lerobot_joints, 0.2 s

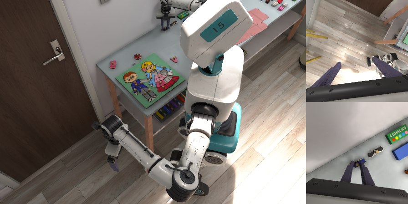R joints 72 71 -86 51 -95 71 -127, 445 -691 25, 5 -16 -99, -95 -33 0, 27. L joints -3 112 16 113 116 -92 27, 349 404 267, 0 0 -100, 0 -100 0, 128. Torso joints 307. Base. Camera 84 754 1304, 17 -52 -84, -96 -28 -2
{"right_j1.pos": 72.4, "right_j2.pos": 71.2, "right_j3.pos": -85.6, "right_j4.pos": 51.3, "right_j5.pos": -94.7, "right_j6.pos": 70.8, "right_j7.pos": -127.3, "right_grip.pos": 21, "left_j1.pos": -2.6, "left_j2.pos": 112.4, "left_j3.pos": 15.9, "left_j4.pos": 113.1, "left_j5.pos": 115.6, "left_j6.pos": -92.5, "left_j7.pos": 27.3, "left_grip.pos": 100, "t1.pos": 307.2, "forward.pos": 0.0, "left.pos": 0.0, "turn_left.pos": 0.0}

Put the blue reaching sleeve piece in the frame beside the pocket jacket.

{"right_j1.pos": 72.3, "right_j2.pos": 71.2, "right_j3.pos": -85.6, "right_j4.pos": 51.2, "right_j5.pos": -94.7, "right_j6.pos": 70.7, "right_j7.pos": -127.4, "right_grip.pos": 2, "left_j1.pos": -2.6, "left_j2.pos": 112.4, "left_j3.pos": 15.9, "left_j4.pos": 113.1, "left_j5.pos": 115.6, "left_j6.pos": -92.5, "left_j7.pos": 27.3, "left_grip.pos": 100, "t1.pos": 307.2, "forward.pos": 0.0, "left.pos": 0.0, "turn_left.pos": 0.0}
